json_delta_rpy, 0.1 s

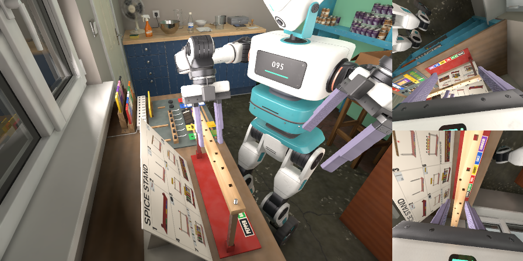R 516 61 272, 16 36 -92, -91 41 0, 46. L 390 293 345, 31 -29 -91, 70 71 0, 128. Base. Camera 826 418 664, -47 -65 -60, -80 60 -3

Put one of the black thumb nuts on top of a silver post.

{"right": {"position": {"x": -5.1, "y": -26.6, "z": 6.5}, "rotation": {"roll": -2.7, "pitch": 0.5, "yaw": 0.4}, "grip": 0.29}}
